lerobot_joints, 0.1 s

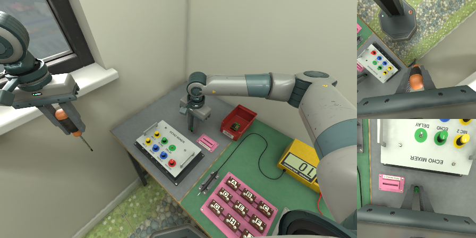R joints 75 38 -90 106 -105 85 -55, 569 -178 26, 0 -1 -100, 83 56 0, 18. L joints 113 49 -103 126 -75 85 -103, 477 226 256, 1 0 -100, -3 100 0, 29. Torso joints 706. Base. Head -12 49. Camera 132 -16 628, 64 -14 -75, -21 -98 0
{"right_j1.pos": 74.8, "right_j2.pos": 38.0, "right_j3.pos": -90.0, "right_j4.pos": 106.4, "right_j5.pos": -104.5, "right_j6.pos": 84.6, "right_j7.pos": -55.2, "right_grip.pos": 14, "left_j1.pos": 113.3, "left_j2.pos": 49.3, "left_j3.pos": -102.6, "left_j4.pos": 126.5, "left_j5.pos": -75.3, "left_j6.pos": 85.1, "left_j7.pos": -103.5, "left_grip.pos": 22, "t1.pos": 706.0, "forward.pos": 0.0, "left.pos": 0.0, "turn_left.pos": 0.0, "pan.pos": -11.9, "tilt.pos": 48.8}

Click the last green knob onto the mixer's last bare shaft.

{"right_j1.pos": 79.0, "right_j2.pos": 38.1, "right_j3.pos": -88.9, "right_j4.pos": 109.2, "right_j5.pos": -100.3, "right_j6.pos": 87.7, "right_j7.pos": -53.2, "right_grip.pos": 0, "left_j1.pos": 113.2, "left_j2.pos": 49.3, "left_j3.pos": -102.7, "left_j4.pos": 126.5, "left_j5.pos": -75.4, "left_j6.pos": 85.0, "left_j7.pos": -103.4, "left_grip.pos": 0, "t1.pos": 707.0, "forward.pos": 0.0, "left.pos": 0.1, "turn_left.pos": 0.0, "pan.pos": -11.8, "tilt.pos": 48.7}
